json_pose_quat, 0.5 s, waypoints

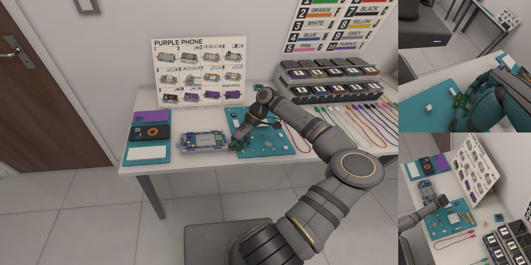R 417 -42 3, -13 -6 -99, -32 95 -1, 15, tips 14 21 90, 14 59 91, 6 38 56. Base. Head -5 48. Camera 18 151 556, 67 -6 -74, -9 -100 0
{"arm": {"position": [0.417, -0.042, 0.003], "rotation": [0.068, 0.162, -0.984, 0.017], "gripper": 0.015, "thumb": [0.014, 0.021, 0.090], "index": [0.014, 0.059, 0.091], "middle": [0.006, 0.038, 0.056]}, "base": [0.000, 0.000, 0.000], "head": [-0.086, 0.838]}

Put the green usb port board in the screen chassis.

{"arm": {"position": [0.417, -0.042, 0.005], "gripper": 0.000, "thumb": [0.014, 0.024, 0.090], "index": [0.014, 0.056, 0.090], "middle": [0.006, 0.037, 0.056]}, "head": [-0.088, 0.837]}
